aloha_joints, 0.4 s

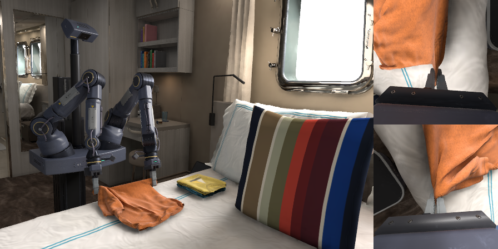R joints -55 63 -39 125 -29 -5 -12, 400 -96 33, 33 -10 -94, 90 -28 34, 4. L joints -13 49 -19 114 -43 -1 -65, 484 173 33, 33 -10 -94, -90 28 -34, 5. Torso joints 423. Base. Camera 1556 -658 548, -71 69 -15, 70 72 3
[-0.226, 0.860, -0.338, 1.985, -0.752, -0.012, -1.132, 0.04, -0.953, 1.106, -0.677, 2.179, -0.506, -0.080, -0.206, 0.04, 0.423, 0.000, 0.000, 0.000]

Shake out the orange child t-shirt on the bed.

[-0.224, 0.859, -0.336, 1.985, -0.754, -0.009, -1.133, 0.01, -0.951, 1.109, -0.676, 2.178, -0.506, -0.080, -0.207, 0.45, 0.423, 0.000, 0.000, 0.000]
